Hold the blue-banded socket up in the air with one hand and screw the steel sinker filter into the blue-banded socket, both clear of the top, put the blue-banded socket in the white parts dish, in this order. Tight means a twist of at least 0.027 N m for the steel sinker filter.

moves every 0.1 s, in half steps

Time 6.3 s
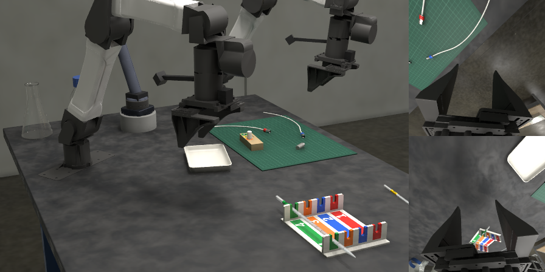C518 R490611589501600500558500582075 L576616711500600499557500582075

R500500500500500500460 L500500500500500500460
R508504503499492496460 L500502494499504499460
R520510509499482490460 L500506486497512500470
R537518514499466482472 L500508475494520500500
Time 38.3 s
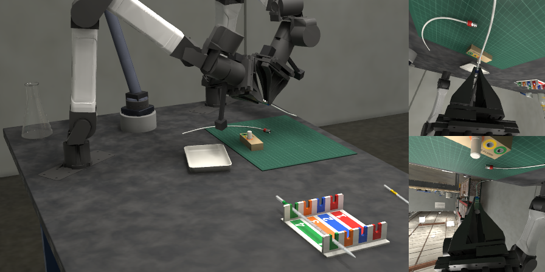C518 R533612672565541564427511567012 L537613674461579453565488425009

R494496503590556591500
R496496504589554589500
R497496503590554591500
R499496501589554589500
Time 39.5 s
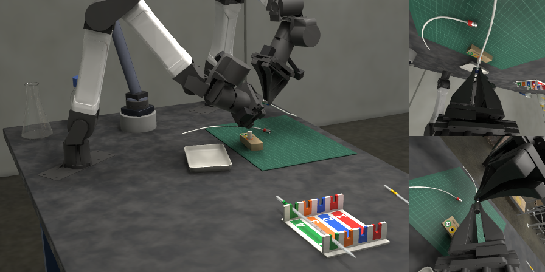C518 R533610672566540564570435469012 L537613674461579453565488425009

hold
hold
R499500499468478467512
R496500499436458436500
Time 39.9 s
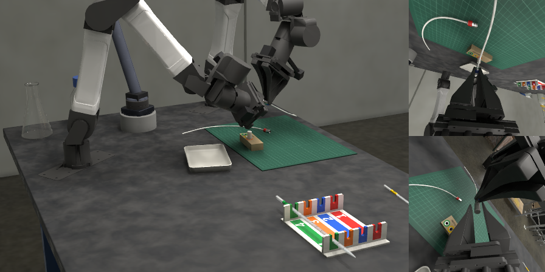C518 R533610672565540564564426481024 L537613674461579453565488425009

R496500501415446415500
R497502503412446412500
R500500500411446411500
R500500500411444411500
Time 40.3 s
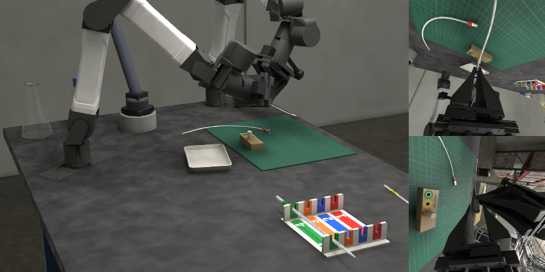C518 R532610673565540564510412546024 L537613674461579453565488425009

R499502499411444411500
R500504497412444412500
R500504497412446412500
R500504497411446411500
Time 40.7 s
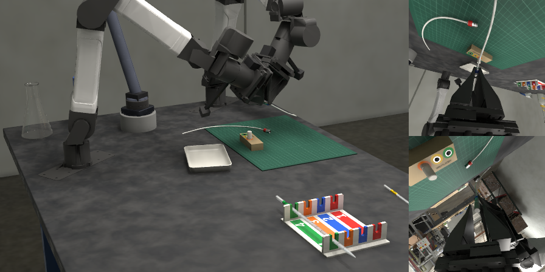C518 R532611672565540564448462577024 L537613674461579453565488425009

R503502497411446411500
R506500497411444408500
R506498497411444408500
R506496497412444409500
